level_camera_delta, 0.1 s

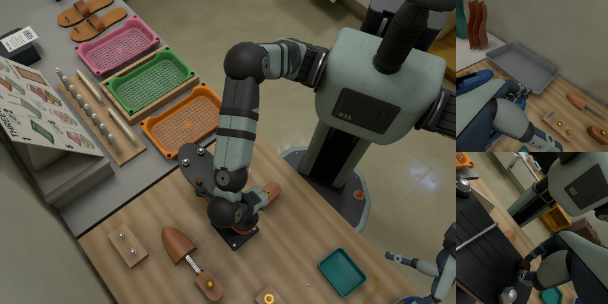R 57 907 331, -1 100 -1, 76 1 66, 8, tips 11 24 104, 13 52 105, 6 38 52, -9 36 47. L 315 738 121, -78 61 11, -13 -33 93, 81, tips 13 10 103, 18 -89 104, 3 -89 105, -11 -90 102. Base. Camera 1093, 0 88 48, 100 0 0

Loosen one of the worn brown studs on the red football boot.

R499500500500543500504t501496500i500504500m500500501r500500501 L500500500 B500500500
